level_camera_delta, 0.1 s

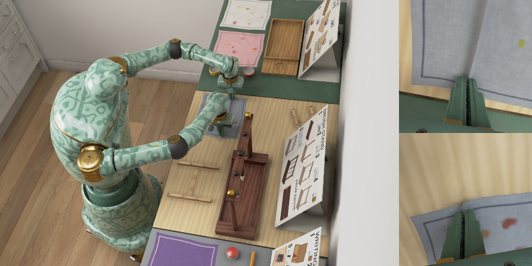R -87 1604 1211, 1 100 0, -97 1 25, 2. L -32 1604 1418, 0 100 -1, -97 0 24, 2. Base. Camera 1627, -9 79 60, 99 12 0

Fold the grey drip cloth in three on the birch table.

R487478502500500500501 L488478504500500500501 B500500500
